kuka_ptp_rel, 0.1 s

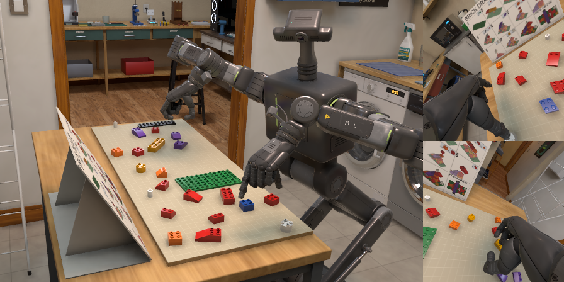R joints 129 49 -95 129 -100 103 -74, 432 -200 161, 0 1 -100, 86 -51 0, 21, tips 16 20 107, 17 69 108, 6 44 74, -10 40 66, -21 39 60. L joints 114 71 -87 124 74 -77 52, 474 277 127, 0 0 -100, -100 5 0, 72, tips 15 12 123, 15 -106 124, 6 -44 74, -10 -40 66, -21 -39 60. Torso joints 179. Base. Camera 1183 1042 642, -55 -76 -35, -82 57 4

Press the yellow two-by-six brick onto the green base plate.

R: PTP_REL {A1 -1.29, A2 3.71, A3 -1.74, A4 0.92, A5 -2.79, A6 -0.18, A7 0.74}
R: GRIP(15.6)
R: SET_thumb({thumb_x 0.0, thumb_y 0.2, thumb_z -1.8})
R: SET_index({index_x 1.2, index_y -6.4, index_z -1.9})
R: SET_middle({middle_x 0.0, middle_y -0.1, middle_z -1.0})
R: SET_ring({ring_x 0.0, ring_y -0.2, ring_z -1.2})
R: SET_little({little_x -0.2, little_y -0.4, little_z -1.9})
L: PTP_REL {A1 -0.18, A2 -0.01, A3 -0.12, A4 0.01, A5 -0.16, A6 0.14, A7 0.05}
L: GRIP(71.7)
SET_torso({t1 1.0})
